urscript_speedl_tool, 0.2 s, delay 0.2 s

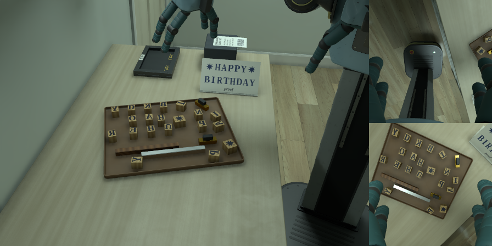R 6 347 767, -14 97 21, 83 0 56, 112, tips 19 -66 131, 19 66 131, -19 66 131, -19 -66 131. L 285 303 534, 0 100 0, -88 0 47, 112, tips 19 66 131, 19 -66 131, -19 -66 131, -19 66 131. Base. Camera 629, 0 61 79, 100 -1 0

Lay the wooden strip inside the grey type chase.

speedl(in_tool([0.043, -0.043, 0.029, 0.47, 0.28, -1.14]), a=5) # right
rq_move(0) # right
set_thumb([0.000, 0.000, 0.000]) # right
set_index([0.000, 0.000, 0.000]) # right
set_middle([0.000, 0.000, 0.000]) # right
set_ring([0.000, 0.000, 0.000]) # right
speedl(in_tool([0.000, 0.000, 0.000, 0.00, 0.00, 0.00]), a=5) # left
rq_move(0) # left
set_thumb([0.000, 0.000, 0.000]) # left
set_index([0.000, 0.000, 0.000]) # left
set_middle([0.000, 0.000, 0.000]) # left
set_ring([0.000, 0.000, 0.000]) # left
set_base([0.000, 0.000, 0.00])
